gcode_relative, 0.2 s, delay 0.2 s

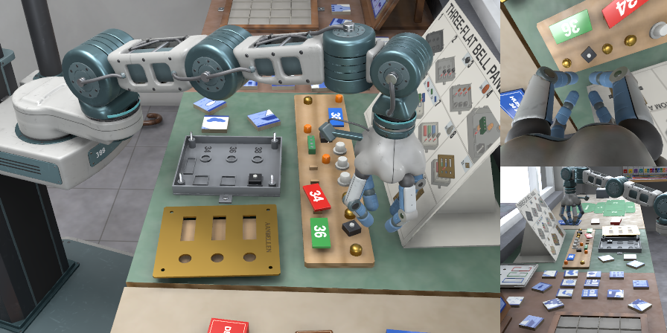R 759 -89 75, 0 0 -100, 70 71 0, 34, tips 0 -26 157, 27 0 157, 0 27 158, -26 0 158. Base. Camera 851 -859 725, -31 74 -59, 93 36 -3

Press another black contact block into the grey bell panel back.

G91 G1 X-11.9 Y1.7 Z-6.0 A0.0 B0.0 C0.0 S34.0
M100 (base) -0.1 0.0 0.1
